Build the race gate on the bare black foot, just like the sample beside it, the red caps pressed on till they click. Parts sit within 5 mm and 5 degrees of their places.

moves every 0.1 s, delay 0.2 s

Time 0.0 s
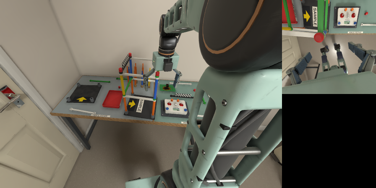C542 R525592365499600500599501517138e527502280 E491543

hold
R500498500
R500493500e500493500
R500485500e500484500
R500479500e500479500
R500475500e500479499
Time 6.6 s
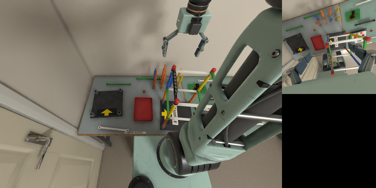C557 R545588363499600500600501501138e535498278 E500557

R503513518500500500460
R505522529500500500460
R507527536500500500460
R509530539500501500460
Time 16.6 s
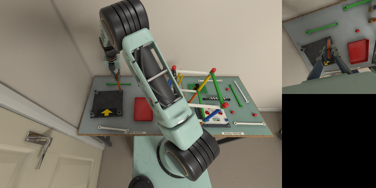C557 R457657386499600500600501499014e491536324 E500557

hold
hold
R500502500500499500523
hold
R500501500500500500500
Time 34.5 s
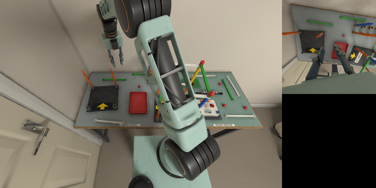C557 R462626393499600500592501539038e500525321 E500557

hold
hold
hold
hold
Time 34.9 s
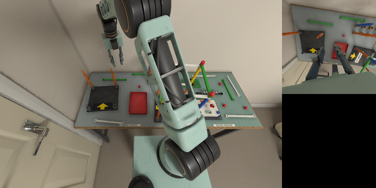C557 R462626393499600500592501539038e501525320 E500557

R511500503
R523500507
R536500512
R546500515
R551500516
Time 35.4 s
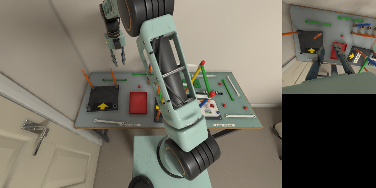C557 R469626395499600500592501539038e505524321 E500557

R552499515
R552500515
R551501514
R551505514
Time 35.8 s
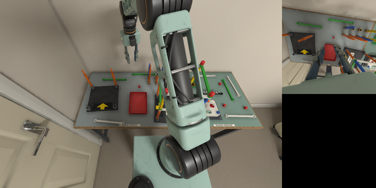C557 R491626402499600500592501539038e515523324 E500557

R548511513
R538518510
R526523507
R513521503
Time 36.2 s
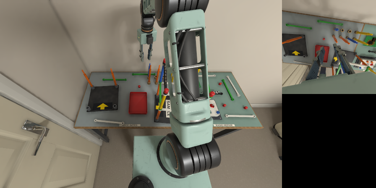C557 R512629408499600500592501539038e523525329 E500557

R505516501
R501509500
R500505500
hold
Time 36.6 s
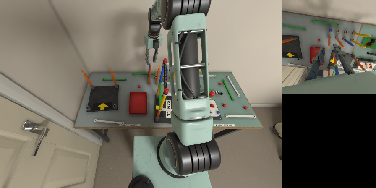C557 R517637409499600500592501539038e524528331 E500557

R500501500
hold
hold
R499505500
R499512500
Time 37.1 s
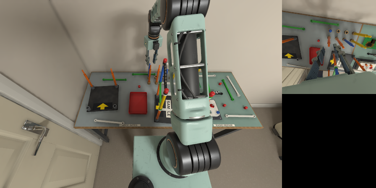C557 R517638409499600500592501539038e524528331 E500557

R499521501
R499528502
R500533501
R500533500
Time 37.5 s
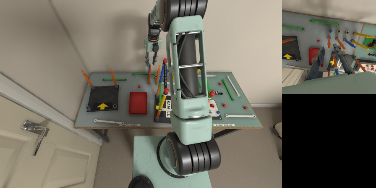C557 R517645410499600500592501539038e524532334 E500557

R500527500
R500517500
R500509500
R500505499
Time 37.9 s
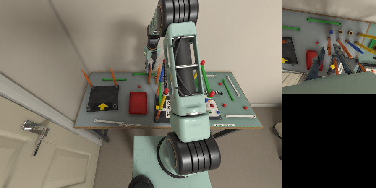C557 R517658410499600500592501539038e523538338 E500557

R500502500
hold
hold
hold
